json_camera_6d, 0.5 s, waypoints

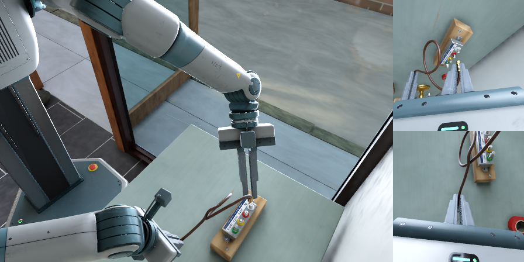R -50 269 713, 31 40 86, 67 56 -50, 6. L 132 152 729, 10 98 14, 99 -9 -4, 9. Camera 1567, 1 -67 -74
{"right": {"position": [-0.050, 0.269, 0.713], "rotation": [0.679, -0.728, 0.094, 0.666, 0.556, -0.496], "gripper": 0.006}, "left": {"position": [0.132, 0.152, 0.729], "rotation": [0.025, -0.146, 0.989, 0.995, -0.094, -0.039], "gripper": 0.009}}

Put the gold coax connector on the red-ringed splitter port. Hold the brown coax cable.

{"right": {"position": [-0.054, 0.271, 0.712], "rotation": [0.675, -0.731, 0.100, 0.671, 0.552, -0.494], "gripper": 0.000}, "left": {"position": [0.124, 0.172, 0.733], "rotation": [-0.106, 0.075, 0.991, 0.986, -0.118, 0.115], "gripper": 0.000}}
